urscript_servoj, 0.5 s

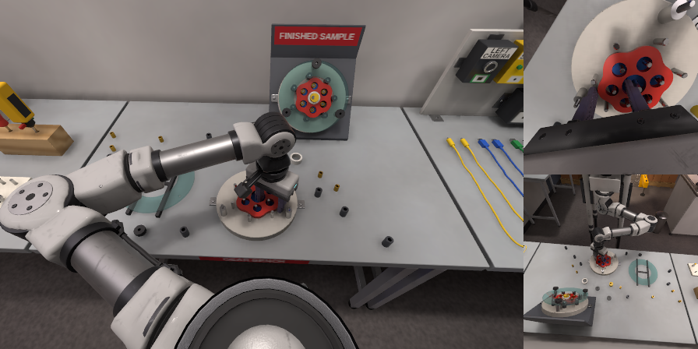R joints -67 90 86 135 88 93 141, 579 -4 39, 0 0 -100, 49 87 0, 49. Torso joints 623. Base. Head 3 50. Camera 247 4 549, 64 3 -77, 5 -100 0
servoj([-1.1696, 1.5638, 1.5059, 2.3614, 1.5292, 1.6192, 2.4638])
rq_move(141)
set_torso([0.623])
set_base([0.000, 0.000, 0.0000])
set_head([0.0464, 0.8789])

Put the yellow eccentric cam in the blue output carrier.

servoj([-1.1641, 1.6016, 1.4245, 2.3151, 1.4486, 1.6543, 2.4978])
